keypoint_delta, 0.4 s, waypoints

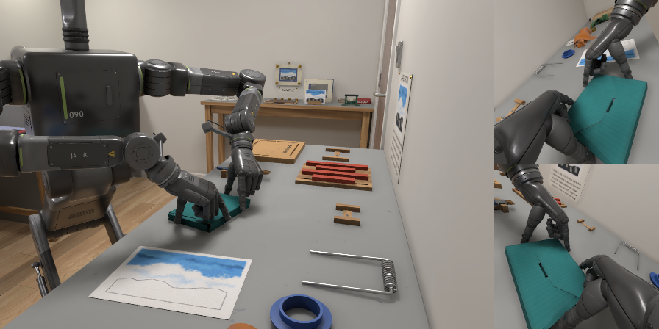R -103 356 758, 4 97 26, 100 -5 3, 71, tips 15 -12 123, 15 106 124, 6 44 75, -10 40 66, -21 39 59. L -32 356 869, -21 97 -15, -40 5 91, 71, tips 15 12 123, 15 -105 124, 6 -44 75, -10 -40 66, -21 -39 60. Base. Camera 1177, 0 29 96, 100 0 0

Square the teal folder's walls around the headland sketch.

R501500505504499499495500499t500502501i500494502m500500500r500500500l499500500 L497500498501501496498501504t501499500i500502501m500500500r500500500l500500500 B500500500
